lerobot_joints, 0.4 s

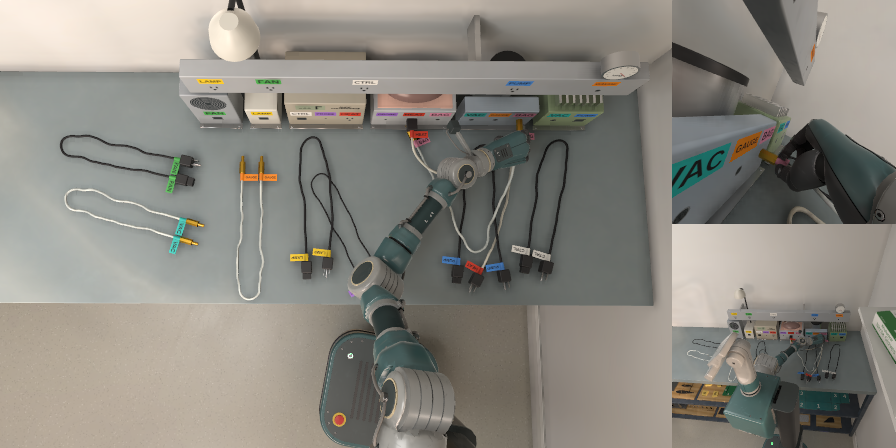R joints 18 30 118 72 -91 -28 82, -156 -785 890, -42 -53 -74, -74 -27 62, 0, tips 13 39 124, 16 58 126, 7 45 63, -10 43 55, -22 42 51. Torso joints 759. Base. Camera 224 -317 2125, 2 -13 -99, -98 -18 0
{"j1.pos": 17.5, "j2.pos": 29.8, "j3.pos": 118.1, "j4.pos": 71.8, "j5.pos": -91.3, "j6.pos": -27.6, "j7.pos": 81.8, "grip.pos": 0, "thumb_x.pos": 13.3, "thumb_y.pos": 39.4, "thumb_z.pos": 123.6, "index_x.pos": 15.6, "index_y.pos": 58.4, "index_z.pos": 126.1, "middle_x.pos": 6.7, "middle_y.pos": 44.7, "middle_z.pos": 62.8, "ring_x.pos": -9.9, "ring_y.pos": 43.3, "ring_z.pos": 55.5, "little_x.pos": -21.8, "little_y.pos": 41.6, "little_z.pos": 50.9, "t1.pos": 759.0, "forward.pos": 0.0, "left.pos": 0.0, "turn_left.pos": 0.0}

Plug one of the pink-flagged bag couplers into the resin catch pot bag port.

{"j1.pos": 17.8, "j2.pos": 29.9, "j3.pos": 117.8, "j4.pos": 72.1, "j5.pos": -91.1, "j6.pos": -27.3, "j7.pos": 81.3, "grip.pos": 12, "thumb_x.pos": 15.2, "thumb_y.pos": 26.3, "thumb_z.pos": 124.6, "index_x.pos": 14.6, "index_y.pos": 66.5, "index_z.pos": 125.8, "middle_x.pos": 6.8, "middle_y.pos": 43.4, "middle_z.pos": 70.6, "ring_x.pos": -9.8, "ring_y.pos": 40.1, "ring_z.pos": 65.6, "little_x.pos": -20.8, "little_y.pos": 39.5, "little_z.pos": 59.3, "t1.pos": 759.2, "forward.pos": 0.0, "left.pos": 0.3, "turn_left.pos": 0.0}
